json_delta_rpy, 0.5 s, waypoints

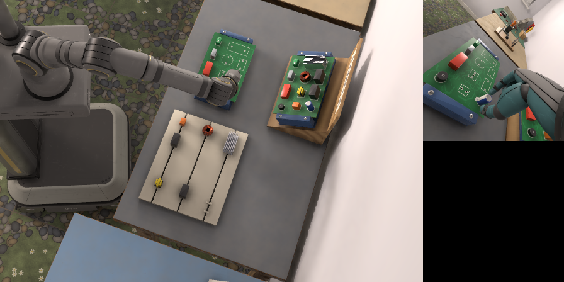R 604 -65 74, 2 0 -100, 53 85 1, 15, tips 13 20 105, 13 59 106, 6 36 61. Base. Camera 437 -818 1687, 6 34 -94, 100 -6 4

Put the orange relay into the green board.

{"arm": {"position": {"x": -68.3, "y": -36.9, "z": 8.8}, "rotation": {"roll": 0.1, "pitch": 0.7, "yaw": -35.5}, "grip": 0.20, "thumb": {"thumb_x": -0.2, "thumb_y": 0.1, "thumb_z": 0.0}, "index": {"index_x": 0.0, "index_y": -0.1, "index_z": 0.0}, "middle": {"middle_x": 0.0, "middle_y": -0.1, "middle_z": 0.8}}, "base": {"forward": 0.1, "left": 0.1, "turn_left": 0.0}}
